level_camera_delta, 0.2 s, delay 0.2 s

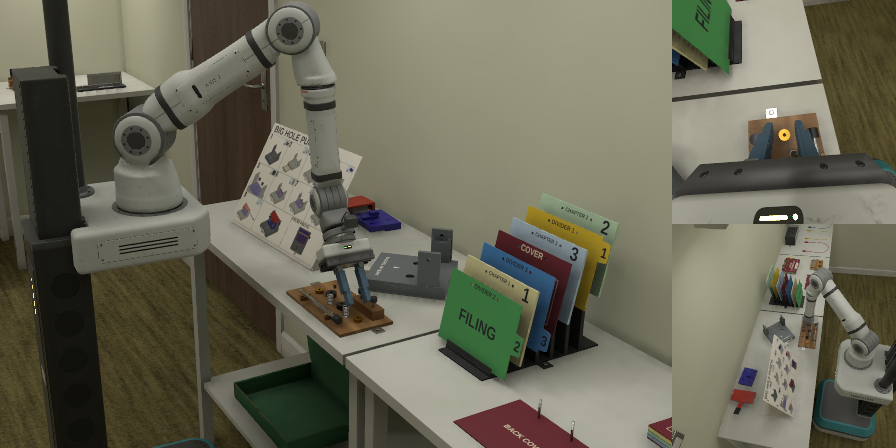R 46 789 1716, 27 79 -55, -89 -1 -45, 30. Base. Camera 850, 0 34 94, 100 0 0

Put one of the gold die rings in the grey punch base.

R501504501500500500500 B500500500
